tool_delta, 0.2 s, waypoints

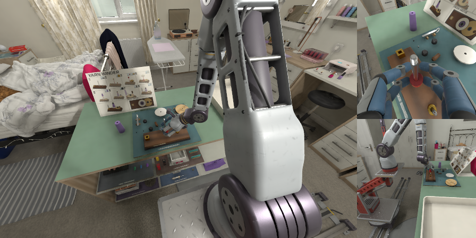R -82 538 423, -70 69 17, 24 0 97, 14, tips 18 -16 145, 18 13 144, -18 20 146, -18 -21 146. Base. Head -16 47. Camera 1420, 0 74 68, 100 0 0

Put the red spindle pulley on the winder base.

R493500507500500500487t500508496i500489495m500482493r500519492 B500500500
